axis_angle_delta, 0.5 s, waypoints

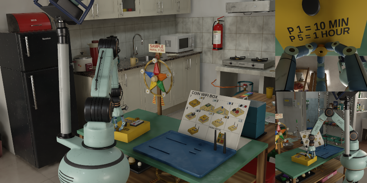R 349 302 77, 0 1 -100, -52 -86 0, 22, tips 0 -19 147, 16 9 146, -18 9 147. Base. Camera -834 -1097 804, 68 69 -26, 70 -71 -5

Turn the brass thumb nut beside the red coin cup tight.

position: -0.1 0.0 0.0; rotation: -0.62 0.40 0.67 0.3; gripper: 3.6; thumb: 0.0 -0.8 0.0; index: 0.6 0.4 0.0; middle: -0.4 0.3 0.0
base: 0.0 0.0 0.0
